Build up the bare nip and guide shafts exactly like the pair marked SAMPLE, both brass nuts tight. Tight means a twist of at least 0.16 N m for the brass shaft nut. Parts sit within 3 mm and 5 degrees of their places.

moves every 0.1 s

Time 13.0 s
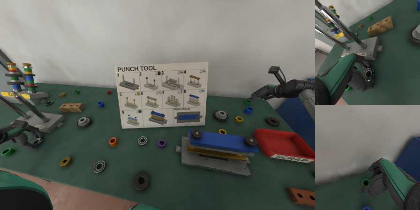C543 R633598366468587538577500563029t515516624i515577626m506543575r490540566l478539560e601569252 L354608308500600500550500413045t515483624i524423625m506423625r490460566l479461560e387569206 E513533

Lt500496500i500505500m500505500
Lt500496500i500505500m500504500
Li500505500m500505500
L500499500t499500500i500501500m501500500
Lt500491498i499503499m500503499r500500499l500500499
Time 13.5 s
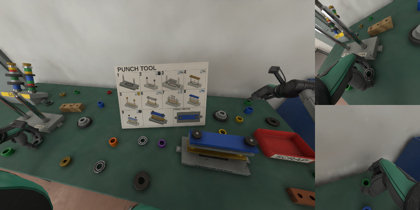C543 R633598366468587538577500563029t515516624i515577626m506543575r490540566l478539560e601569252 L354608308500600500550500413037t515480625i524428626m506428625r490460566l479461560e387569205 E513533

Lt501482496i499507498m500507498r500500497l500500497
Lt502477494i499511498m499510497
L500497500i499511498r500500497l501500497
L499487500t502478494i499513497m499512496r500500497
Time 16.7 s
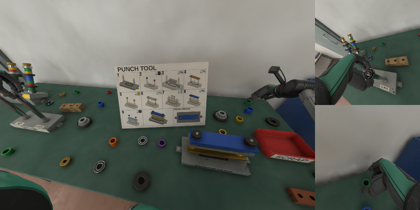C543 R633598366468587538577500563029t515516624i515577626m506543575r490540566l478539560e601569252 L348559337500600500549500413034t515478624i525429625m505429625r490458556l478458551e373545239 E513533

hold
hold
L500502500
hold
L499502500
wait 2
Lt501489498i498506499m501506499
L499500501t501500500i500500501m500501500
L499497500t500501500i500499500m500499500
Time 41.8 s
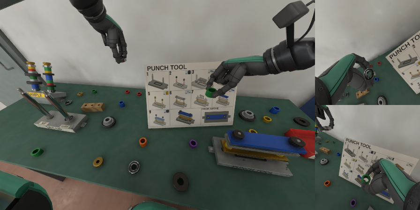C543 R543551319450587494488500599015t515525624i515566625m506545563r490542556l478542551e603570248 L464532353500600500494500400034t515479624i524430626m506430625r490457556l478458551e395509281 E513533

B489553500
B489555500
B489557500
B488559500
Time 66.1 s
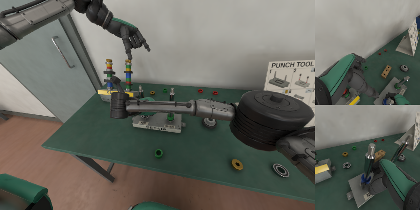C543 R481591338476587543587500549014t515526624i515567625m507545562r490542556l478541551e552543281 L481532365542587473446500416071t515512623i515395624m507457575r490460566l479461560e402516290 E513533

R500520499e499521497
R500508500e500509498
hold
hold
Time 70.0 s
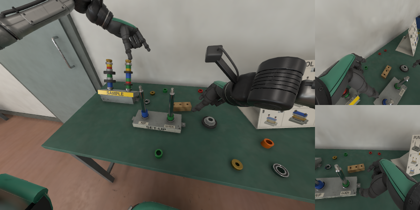C543 R538563320457587526553501585040t515509624i515584625m507544574r490540566l478540559e616536245 L481532365542587473446500416071t515512623i515395624m507457575r490460566l479461560e402516290 E513533

R543475519501489500500l501499501e517490465
R543477521501491500500
R542479521500493500500
R535483518500494500500
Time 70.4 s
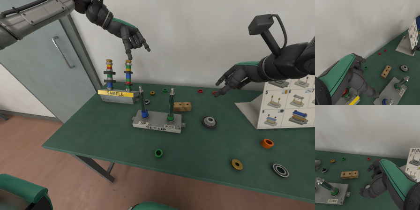C543 R556553328454587521542501591040t515509624i515584625m507544574r490540566l479539560e622533234 L481532365542587473446500416071t515512623i515395624m507457575r490460566l479461560e402516290 E513533

R525488514500495499500
R513494507
R504498502
hold
hold
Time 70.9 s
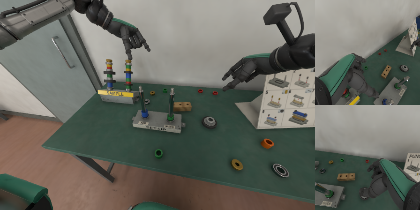C543 R561551331454587519539500592040t515509624i515584625m507544574r490540566l479539560e622533232 L481532365542587473446500416071t515512623i515395624m507457575r490460566l479461560e402516290 E513533

hold
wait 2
B501496500
B502491500
B503484500
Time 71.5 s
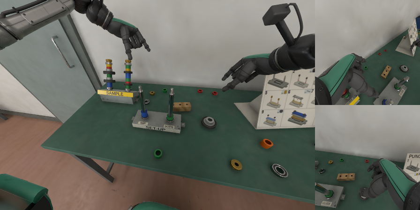C543 R561551331455587519539500592040t515509624i515584625m507544574r490540566l479539560e624533232 L481532365542587473446500416071t515512623i515395624m507457575r490460566l479461560e404516290 E513533

B504477500
B505470500
B506465501
B507460501
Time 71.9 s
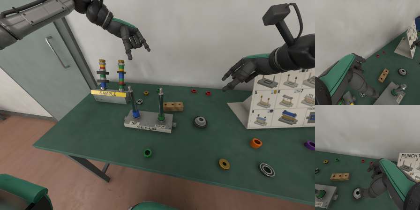C543 R561551331455587519539500592040t515509624i515584625m507544574r490540566l479539560e625533232 L481532365542587473446500416071t515512623i515395624m507457575r490460566l479461560e405516290 E513533

B508455500
B509449500
B510445500
B511440501
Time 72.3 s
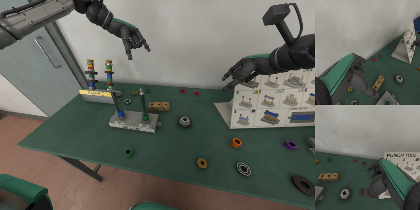C543 R561551331455587519539500592040t515509624i515584625m507544574r490540566l479539560e626533232 L481532365542587473446500416071t515512623i515395624m507457575r490460566l479461560e406516290 E513533

B512437501
B512433501
B512431500
B513428500
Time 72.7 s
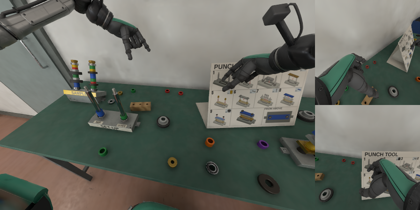C543 R561551331455587519539500592040t515509624i515584625m507544574r490540566l479539560e623533232 L481533365542587473446500416071t515512623i515395624m507457575r490460566l479461560e403516290 E513533

B514427501
B514426501
B513425501
B513425500
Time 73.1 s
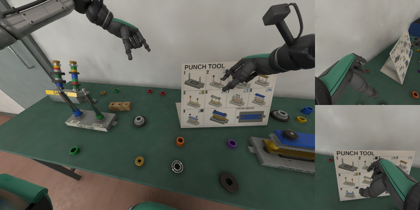C543 R561551331454587519539500592040t515509624i515584625m507544574r490540566l479539560e626533232 L481532365542587473446500416071t515512623i515395624m507457575r490460566l479461560e406516290 E513533

B513426501
B514428501
B513429501
B512431500
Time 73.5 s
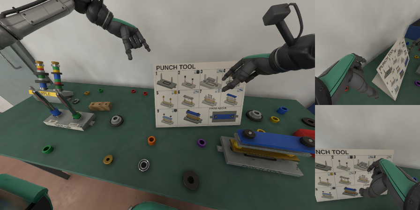C543 R561551331454587519539500592040t515509624i515584625m507544574r490540566l479539560e622533232 L481532365542587473446500416071t515512623i515395624m507457575r490460566l479461560e402516290 E513533

B512434500
B512438500
B511442501
B509446501
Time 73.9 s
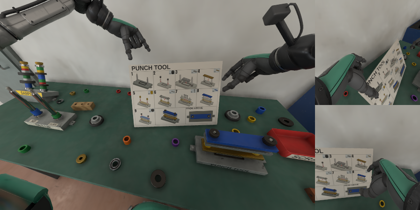C543 R560551331454587519539500592040t515509624i515584625m507544574r490540566l479539560e625533232 L481532365541587473446500416071t515512623i515395624m507457575r490460566l479461560e405516290 E513533

B509451501
B508456500
B507462500
B506467500
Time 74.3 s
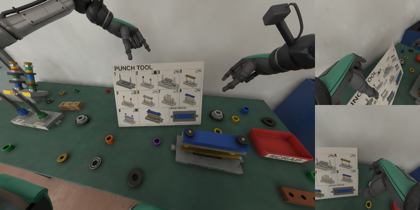C543 R560551331454587519539500592040t515509624i515584625m507544574r490540566l479539560e624533232 L481532365541587473446500416071t515512623i515395624m507457575r490460566l479461560e404516290 E513533

B505473500
B503479500
B502486500
B501493500
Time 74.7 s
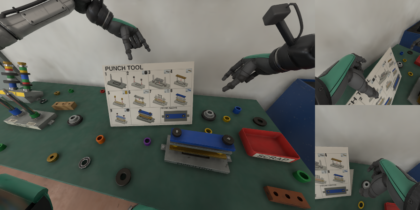C543 R560551331454587519539500592040t515509624i515584625m507544574r490540566l479539560e622533232 L481532365541587473446500416071t515512623i515395624m507457575r490460566l479461560e402516290 E513533

hold
R498499500500500500500
hold
hold
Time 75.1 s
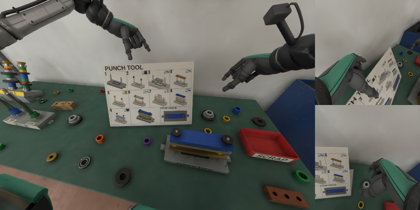C543 R561551331454587519539500592040t515509624i515584625m507544574r490540566l479539560e623533232 L481532365542587473446500416071t515512623i515395624m507457575r490460566l479461560e403516290 E513533

R501500500
hold
hold
hold
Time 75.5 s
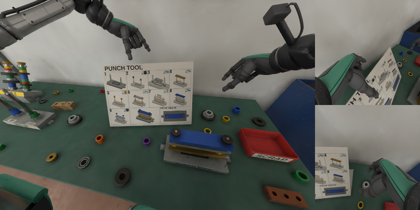C543 R561551331454587519539500592040t515509624i515584625m507544574r490540566l479539560e622533232 L481532365542587473446500416071t515512623i515395624m507457575r490460566l479461560e402516290 E513533

hold
hold
hold
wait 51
R511509501499502499500t500496500i500504500 Lt500490501i500504501
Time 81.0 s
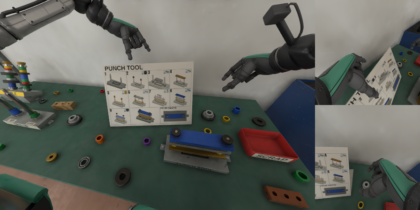C543 R561551331454587519539500592040t515509624i515584625m507544574r490540566l479539560e622533232 L481532365542587473446500416071t515512623i515395624m507457575r490460566l479461560e402516290 E513533

R523519503499505497500 Lt500485501i500510501
R534527505499507496500t500497500 Lt500484501i500512501
R540530506498508496500 Lt500487500i500509499
R544531506498509496500i500501500 Lt500493500i500510499
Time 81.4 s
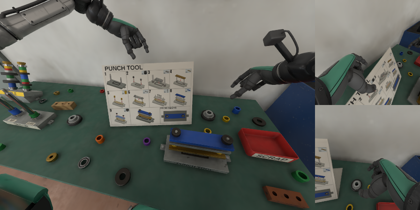C543 R576563333461590521549501587045t515505624i515588625m507544574r490540566l479539560e624535228 L481532365542587473446500416045t515493624i515410625m507457575r490460566l479461560e402516290 E513533

R545530507497510495500 Lt500495500i500502500m500500499l500500499
R546527509496512494500 Lt500490500i500509501m500500498r500500498l500500498
R546524510496515493500 Lt500499500i500502500m499500500r500500499l501500500
R546525508496516494500e499501504 Lt500502500m500500501
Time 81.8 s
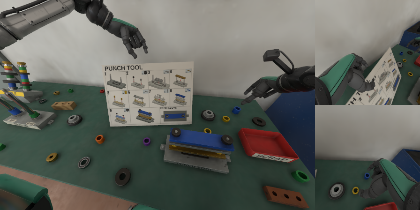C543 R593573336471593522562501579046t515505624i515588626m507544574r490540566l479539560e624538227 L481532365542587473446500416034t515486624i515417626m506457573r490460565l479461559e402516290 E513533

R546526504495516494500 Lm500500501r500500501l500500501
R545527497495516495500
R542531491495516495500
R540534487496516496500
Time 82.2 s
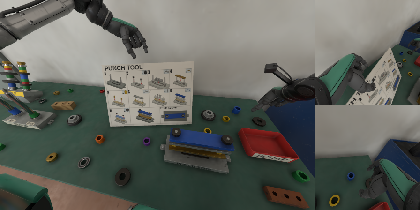C543 R615587335484597520580501560046t515505624i515588625m507544574r490540566l479539560e624539227 L481532365542587473446500416039t515491624i515415625m506457574r490460566l478461560e402516290 E513533

R535535485496515496500
R525532488497511497500
R514527493498507498500
R505516497
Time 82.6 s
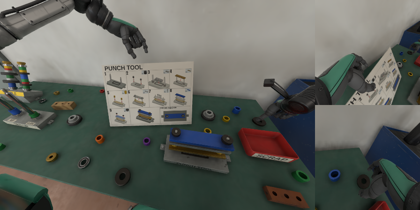C543 R624600330490598518588500548046t515505624i515588625m507544574r490540566l479539560e624542225 L481532365542587473446500416039t515491624i515415625m506457574r490460566l478461560e402516290 E513533

hold
hold
hold
hold
R502509500t500503500i500498500
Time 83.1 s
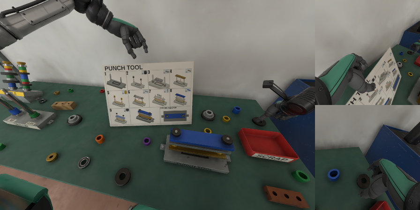C543 R624600330490598518588500548046t515505624i515588626m507544574r490540566l479539560e624543225 L481532365542587473446500416039t515491624i515415625m506457574r490460566l478461560e402516290 E513533

R504517500i500497500
R504520500t500509500i500492500m500500498r500501498l500500498
R502517500t500502500i500499500m500500501r500501500l500500499e499501503
R500510500t500499500i500501500r500500501
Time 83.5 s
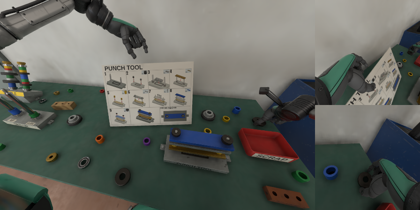C543 R626608330490598518588500548037t515511624i515583626m507544573r490541565l479539559e623544226 L481532365542587473446500416039t515491624i515415625m506457574r490460566l478461560e402516290 E513533

R500503500500501500500l500500501
hold
Rt500497500
Rt500499500i500498500 L502501499t500496500i500503500
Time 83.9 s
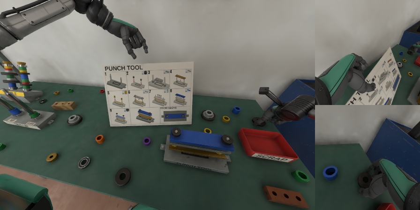C543 R626608331490598518588500548039t515510624i515585625m507544575r490540566l479539560e623544227 L481532365542587473446500416039t515491624i515415625m506457574r490460566l478461560e402516290 E513533

R499501499i500495500 L512506494501500501500i500504500
R499499499 L523512488502501502500t500490500i500509500m500500498r500500498l501500498
Ri500495500 L534519482502501504500t500499500i500502500m500500499r499500500l501500500
Ri500495500 L540522477502501504500t500493500i500508500m500500499r500500499l500500499
